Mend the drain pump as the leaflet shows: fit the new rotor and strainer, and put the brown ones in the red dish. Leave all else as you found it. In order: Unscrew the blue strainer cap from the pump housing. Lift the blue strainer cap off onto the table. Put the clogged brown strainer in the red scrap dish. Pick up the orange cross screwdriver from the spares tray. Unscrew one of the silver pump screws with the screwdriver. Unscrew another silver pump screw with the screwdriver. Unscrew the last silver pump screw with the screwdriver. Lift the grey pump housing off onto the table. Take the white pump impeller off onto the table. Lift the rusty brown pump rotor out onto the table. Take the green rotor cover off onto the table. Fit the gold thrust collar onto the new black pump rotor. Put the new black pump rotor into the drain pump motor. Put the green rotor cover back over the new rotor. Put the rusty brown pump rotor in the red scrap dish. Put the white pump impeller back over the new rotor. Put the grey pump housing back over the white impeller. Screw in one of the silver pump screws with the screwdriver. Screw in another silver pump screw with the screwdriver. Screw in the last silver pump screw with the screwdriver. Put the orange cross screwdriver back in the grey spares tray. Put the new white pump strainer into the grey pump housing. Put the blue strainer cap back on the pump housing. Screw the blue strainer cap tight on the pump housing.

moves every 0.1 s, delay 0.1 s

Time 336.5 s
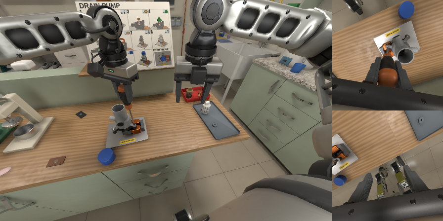C544 R519557319500600500600500494067e590515312 L464563328497600497418499558029e416514277 E480544

L499502501500561500500
L499502501500560500500
L500502501500560500500
L500502501499560500500
L500502501499560500500
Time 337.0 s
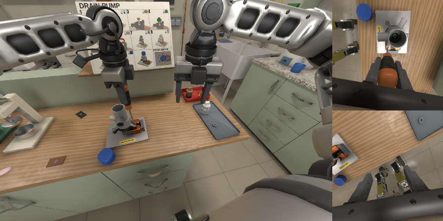C544 R519557319500600500600500494067e590515312 L464563329496600502527499596029e415516277 E480544

L500502501500560500500
L500502501500561500500
L500502501499561500500
L501502501499560500500
L501501500500556500500
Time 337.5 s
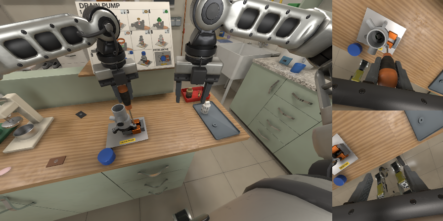C544 R519557319500600500600500494067e590515312 L464563329499600504596500528029e413519277 E480544

L500497500500536500500
L500493500500509500500
L500494500500477500500
L500497499500453500500
L499501499500443500500e503491500
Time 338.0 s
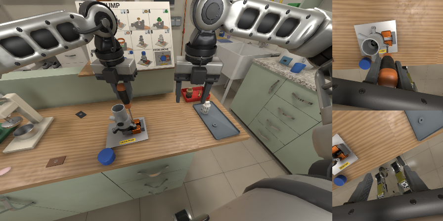C544 R519557319500600500600500494067e590515312 L464561329500600504599500512029e413518277 E480544

L499502499500442500500
L500501499500441500500
L500500499500441500500
L500500500501441500500
L500500500501441500500
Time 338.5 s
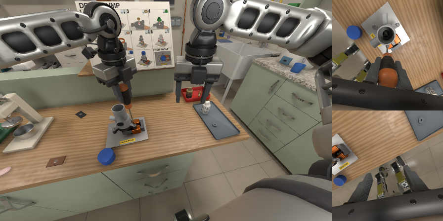C544 R519557319500600500600500494067e590515312 L463562329496600502533500594029e415515277 E480544

L500499499500441500500
L501499499500441500500
L501500499500441500500
L501500499501441500500
L501500500501441500500
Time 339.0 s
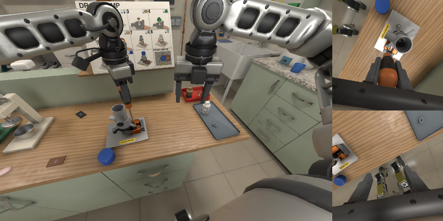C544 R519557319500600500600500494067e590515312 L464562328497600497422499563029e416513277 E480544

L501500500500441500500
L500500501500441500500
L501499501500441500500
L500499500500441500500
L500500500501441500500e497491496
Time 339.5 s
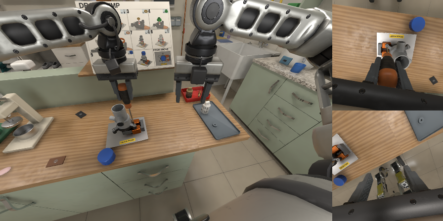C544 R519557319500600500600500494067e590515312 L464562329500600496405499468029e416511277 E480544

L500500501501441500500
L501500501500441500500
L500500501500441500500
L500500500500445500500
L499503500500466500500
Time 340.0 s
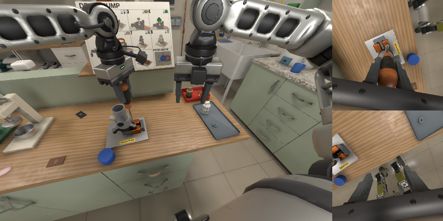C544 R519557319500600500600500494067e590515312 L464562329503600499486500401029e415507275 E480544

L500506500500492500500
L500505500500523500500
L499503499500547500500
L499502499500557500500
L500502500500559501500
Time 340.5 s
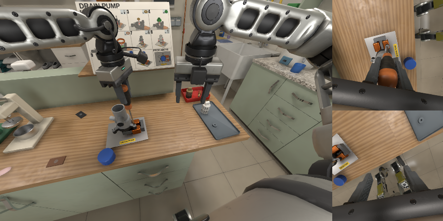C544 R519557319500600500600500494067e590515312 L464563329504600498461500408029e415509276 E480544

L500502500500560501500
L499502500500560501500
L499502500500560500500
L499502500500560500500
L499502500500560500500
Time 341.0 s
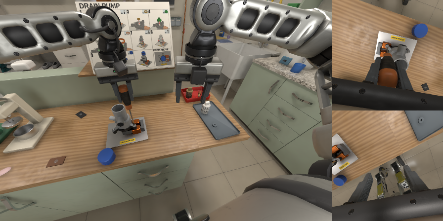C544 R519557319500600500600500494067e590515312 L464563328500600496400499494029e416513277 E480544

L499502500500560500500
L499502500500561500500e499502500
L499502501500561500500
L499502501500560500500
L500502501500560500500
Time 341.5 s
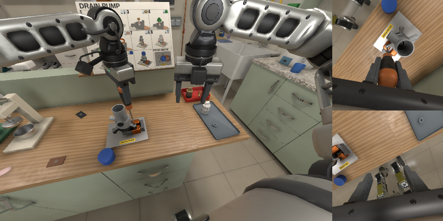C544 R519557319500600500600500494067e590515312 L463563329496600499462499592029e416515277 E480544

L500502501500560500500
L500502501500560500500
L500502501500560500500
L500502501499560500500
L500502501499560500500
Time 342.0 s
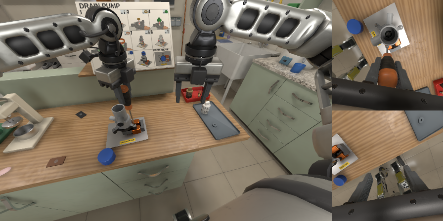C544 R519557319500600500600500494067e590515312 L463563329497600503558499582029e414517277 E480544

L500502501499560500500
L501502500499560500500
L501502500500556500500
L500502500500535500500
L500502500499513500500
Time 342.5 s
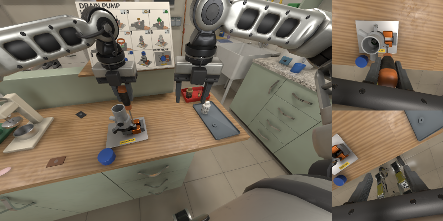C544 R519557319500600500600500494067e590515312 L464563329501600504600500491029e412519277 E480544

hold
hold
L500497499
L500493499500496500500
L500493499500476500500
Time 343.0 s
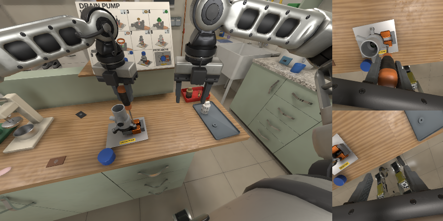C544 R519557319500600500600500494067e590515312 L464562329501600504599500489029e413519277 E480544

L500497500500454500500
L499501500500443500500e503492500
L499502500500441500500
L500501499500441500500
L500501499500441500500
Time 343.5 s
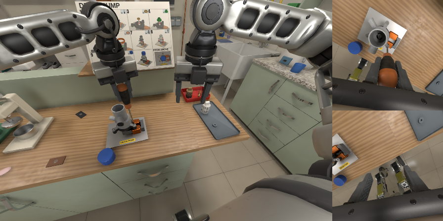C544 R519557319500600500600500494067e590515312 L463562329497600502563500578029e414516277 E480544

L500500499501441500500
L500499499501441500500
L501499499500441500500
L501500499500441500500
L500500500500441500500
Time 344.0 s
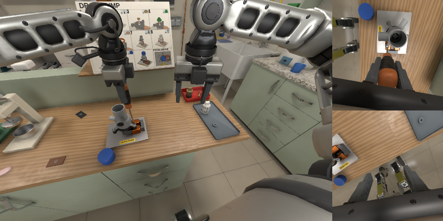C544 R519557319500600500600500494067e590515312 L464562328496600499468500595029e416514277 E480544

L500500500501441500500
L501500500501441500500
L501500500500441500500e501493498
L501499500500441500500
L501499500500441500500
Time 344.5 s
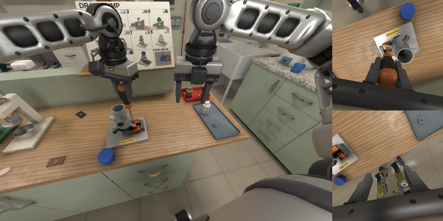C544 R519557319500600500600500494067e590515312 L464562328499600496401499512029e417511277 E480544

L501500500500441500500
L500500501500441500500
L500500501501441500500
L500499501501441500500
L500499501500441500500
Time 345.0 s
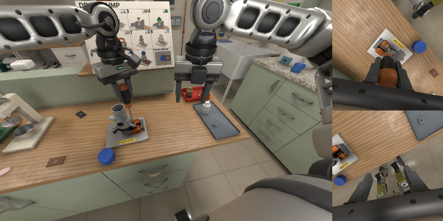C544 R519557319500600500600500494067e590515312 L464562329503600498455500411029e416508275 E480544

L500501501500445500500
L500504500500466500500
L500506500500492500500
L500505499499522500500
L499503499500546500500
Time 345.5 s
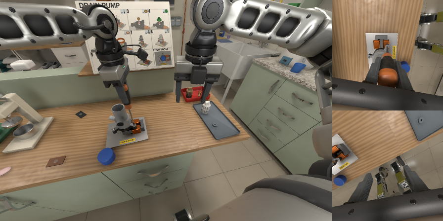C544 R519557319500600500600500494067e590515312 L464563329504600499492500400029e415507275 E480544

L499502499500556500500
L499502500500558501500e503504503
L499502500500558501500
L499502500500558501500
L499502500500559500500
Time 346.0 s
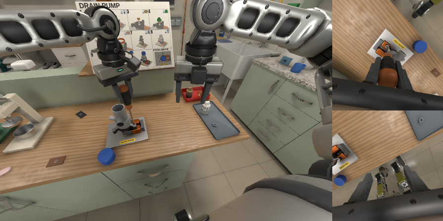C544 R519557319500600500600500494067e590515312 L464563329502600496414499449029e416510276 E480544

L499502500500559500500
L499502500500558500500
L499502500500558500500
L499502500500559500500
L499502500500559500500
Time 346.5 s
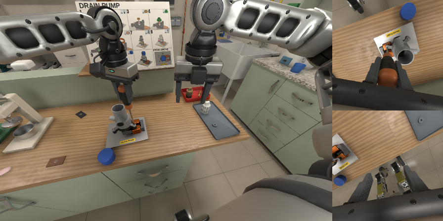C544 R519557319500600500600500494067e590515312 L464563328497600497415500553029e416513277 E480544

L499502501500559500500
L500502501500556500500
L500502500500536500500
L500502500500514500500
hold
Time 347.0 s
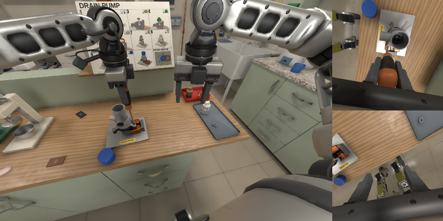C544 R519557319500600500600500494067e590515312 L463563329496600500482499598029e415515277 E480544

hold
L501501500500497500500
L501500500500488500500
L501499500500486500500
L500497500500492500500
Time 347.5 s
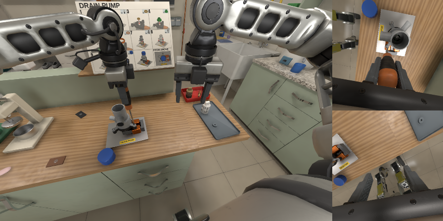C544 R519557319500600500600500494067e590515312 L464563329496600499469500595029e416515277 E480544

L500495500
L500494500
L500496500
hold
hold
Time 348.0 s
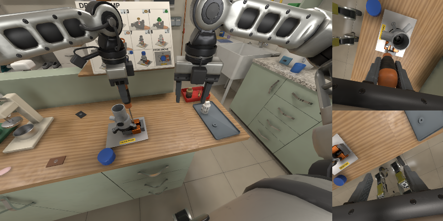C544 R519557319500600500600500494067e590515312 L463561329496600499468500595029e416514277 E480544

R494498499496506503497 L506495498501507499500
R487495499493512505500 L512489495501516498500
R482493499490516507500 L516483492503527497500
R479492498489519509500e496499502 L518480489505535495500
R478492498488520509500e498499501 L515482488509541491500
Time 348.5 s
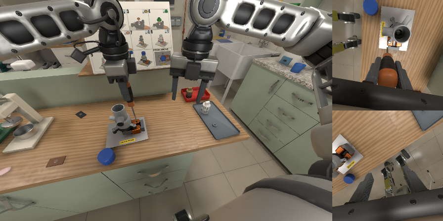C544 R512554318488599488595508471064e588515313 L470555325501600504505495600029e415512276 E480544

R477491498488520509496 L510485487511543488500
R476491499488520510500 L504489486514539487500e467513483
R477491500488520510500 L501493486516535487500e464517479
R477491500487520510500 L498498485519531486500e462523474
R477490500487520509500 L494502485520528485500
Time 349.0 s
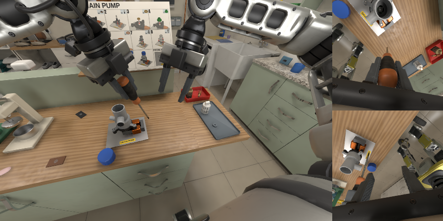C544 R501550318467591475578512438060e588516314 L473550319530593520560465572029e397520266 E480544

R477490500488520509500 L492504488520525486500
R477490500488520510496 L494505493518522488500
R478491501488520510500 L497504496513517491500
R479491502489519509500 L498503498508511494500
R483492502491515507500
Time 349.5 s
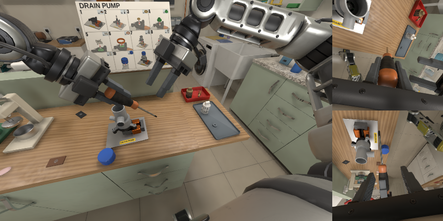C544 R487544318439575474544504410056e588518314 L470552314560574529569433527029e385535253 E480544

R489494501494510505500 L500501500501501499500
R495497500497505503500
hold
hold
R494507498500500500500
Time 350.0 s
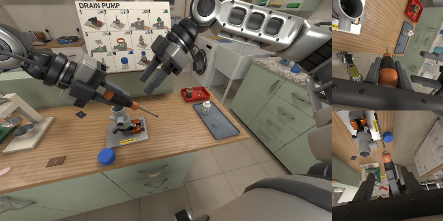C544 R484543319433570476535500406056e589519314 L470552314561574529569432526029e385535253 E480544

R488513496
R485517495
R484518494
R483518494e488500506
R483517494
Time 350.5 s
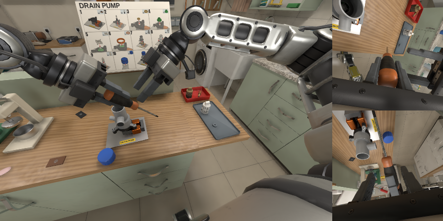C544 R477550316433570475535500406056e583520317 L470552314561574529569433526029e385535253 E480544

R487514495
R491511496
R495506498
hold
hold
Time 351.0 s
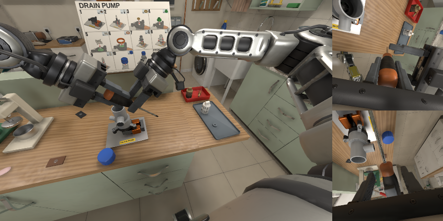C544 R471556314433570475535500406056e580521319 L470552314561574529569433526029e385535253 E480544

R500499500500500500460
R500499500500500500460
R500500500500500500461
hold
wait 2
L500500499500501500527
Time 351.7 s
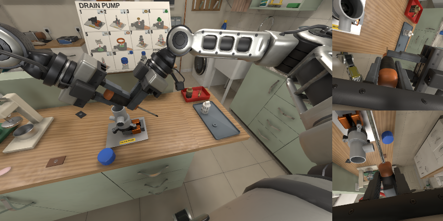C544 R471556314434570475535500406029e580521319 L470552314561574529569433526029e385535253 E480544

hold
hold
L500500500
L497496499
L491489496
